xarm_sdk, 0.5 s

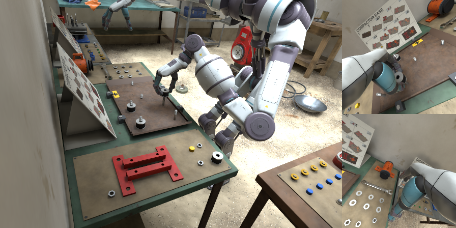R 626 -466 258, 0 0 -100, 99 -15 0, 119, tips 21 -14 152, 30 130 154, 6 130 155. L 531 27 93, 0 0 -100, -100 0 0, 33, tips 22 -31 153, 34 -84 154, 9 -85 154. Base. Camera 979 856 608, -42 -70 -57, -89 44 12
right.set_servo_cartesian([626.4, -465.8, 257.9, 179.9, 0.0, 81.6])
right.set_gripper_position(850)
right.move_thumb(21.3, -13.5, 151.9)
right.move_index(29.9, 129.6, 153.6)
right.move_middle(5.8, 130.3, 154.5)
left.set_servo_cartesian([530.9, 26.8, 93.3, 179.7, 0.3, -90.2])
left.set_gripper_position(234)
left.move_thumb(21.9, -31.2, 152.9)
left.move_index(33.7, -83.6, 154.3)
left.move_middle(8.9, -85.0, 154.1)
base.move(0.0, 0.0, 0.0)

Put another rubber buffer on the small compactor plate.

right.move_thumb(21.3, -13.4, 152.0)
right.move_index(30.0, 129.5, 153.6)
right.move_middle(5.7, 130.2, 154.5)
left.set_servo_cartesian([530.3, 26.3, 84.1, 179.8, 0.2, -90.2])
left.set_gripper_position(130)
left.move_thumb(23.4, -44.2, 149.9)
left.move_index(32.7, -76.9, 152.6)
left.move_middle(8.8, -79.3, 152.9)
